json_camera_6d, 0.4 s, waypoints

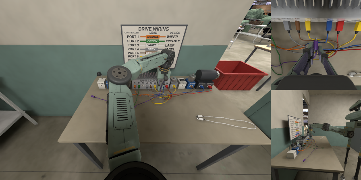R 192 -22 736, -1 76 64, 100 1 0, 12. Base. Head 0 40. Camera 542, 0 -77 -64
{"arm": {"position": [0.192, -0.022, 0.736], "rotation": [0.007, -0.645, 0.764, 1.000, 0.008, -0.002], "gripper": 0.012}, "base": [0.000, 0.000, 0.000], "head": [0.000, 0.697]}

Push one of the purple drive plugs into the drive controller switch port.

{"arm": {"position": [0.201, -0.018, 0.779], "rotation": [0.010, -0.651, 0.759, 1.000, 0.007, -0.007], "gripper": 0.000}, "base": [0.000, 0.000, 0.000], "head": [0.000, 0.696]}
